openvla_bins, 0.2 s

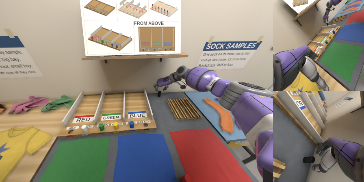R 192 -15 728, 4 45 89, -100 -4 7, 38, tips 15 20 124, 24 73 125, 6 73 125, -10 40 66. L -407 211 203, 0 81 59, -38 55 -75, 96, tips 15 12 123, 21 -106 124, 4 -106 125, -13 -107 122. Base. Head -28 36. Camera 493, 0 -81 -59

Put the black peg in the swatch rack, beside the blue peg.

128 131 130 128 128 128 102 128 128 128 128 128 128 128 128 128 128 128 128 128 128 128 128 128 128 255 128 128 128 128 128 128 128 128 128 128 128 128 128 128 128 128 128
